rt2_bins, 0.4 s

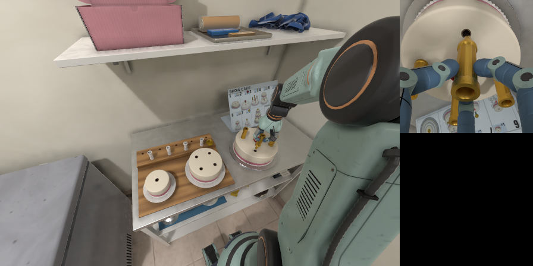R 359 -263 200, 11 -7 -99, 90 44 6, 18, tips 0 -17 146, 15 8 146, -15 8 146. Base. Head -21 45. Camera 48 181 683, 66 -25 -71, -36 -93 0

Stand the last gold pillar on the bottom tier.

0 128 127 107 122 127 127 250 128 128 128 128 128 128 128 128 128 128 128 128 128 128
